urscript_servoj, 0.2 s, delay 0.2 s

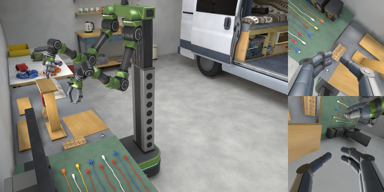R joints -27 46 83 -1 -99 -68, 694 175 505, 27 78 -56, -37 62 69, 22, tips 0 -19 145, 12 20 146, -12 19 146. L joints 25 19 112 40 -100 109, 595 385 379, 32 15 -94, 54 -84 5, 18, tips 0 18 145, 12 -17 147, -12 -17 147. Torso joints 750. Base. Camera 826 1773 1045, -43 -79 -43, -88 48 -1
servoj([-0.4659, 0.7985, 1.4451, -0.0238, -1.7347, -1.1858]) # right
rq_move(211) # right
set_thumb([0.000, -0.019, 0.145]) # right
set_index([0.012, 0.020, 0.146]) # right
set_middle([-0.012, 0.019, 0.146]) # right
servoj([0.4356, 0.3380, 1.9474, 0.6968, -1.7493, 1.9092]) # left
rq_move(219) # left
set_thumb([0.000, 0.018, 0.145]) # left
set_index([0.012, -0.017, 0.147]) # left
set_middle([-0.012, -0.017, 0.147]) # left
set_torso([0.750])
set_base([0.000, 0.000, 0.0000])

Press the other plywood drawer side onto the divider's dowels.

servoj([-0.4460, 0.7894, 1.4625, 0.0863, -1.7805, -0.6041]) # right
rq_move(232) # right
set_thumb([0.000, -0.013, 0.143]) # right
set_index([0.012, 0.013, 0.145]) # right
set_middle([-0.012, 0.013, 0.145]) # right
servoj([0.4339, 0.3393, 1.9468, 0.6959, -1.7490, 1.9107]) # left
rq_move(218) # left
set_index([0.012, -0.017, 0.146]) # left
set_base([0.000, 0.000, 0.0003])
